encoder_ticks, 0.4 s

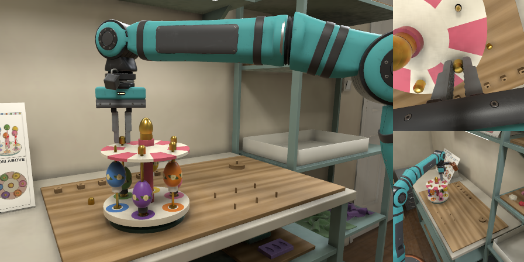R joints -58 12 76 0 92 55, 447 607 193, 0 0 -100, -5 100 0, 15. Base. Camera -261 583 318, 96 -22 -16, -22 -98 1
1393,2185,2908,2048,3093,2673,15,0,0,2048

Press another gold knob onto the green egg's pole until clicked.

1394,2191,2883,2050,3115,2672,44,0,0,2048
